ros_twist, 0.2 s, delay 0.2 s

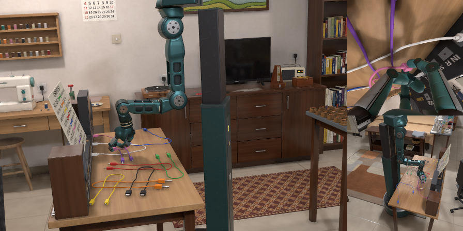R 399 55 28, 59 -15 -80, 81 10 58, 21, tips 0 30 106, 12 7 150, -11 6 149. Base. Camera -365 1795 628, 24 -94 -23, -97 -24 -5

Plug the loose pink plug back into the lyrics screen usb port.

twist: {linear: {x: 0.029, y: 0.000, z: 0.003}, angular: {x: -0.45, y: -0.09, z: 0.48}}
gripper: {position: 0.005}
thumb: {thumb_x: 0.000, thumb_y: 0.000, thumb_z: 0.000}
index: {index_x: 0.000, index_y: 0.000, index_z: 0.000}
middle: {middle_x: 0.000, middle_y: 0.000, middle_z: 0.000}
cmd_vel: {linear: {x: 0.000, y: 0.000}, angular: {z: 0.00}}
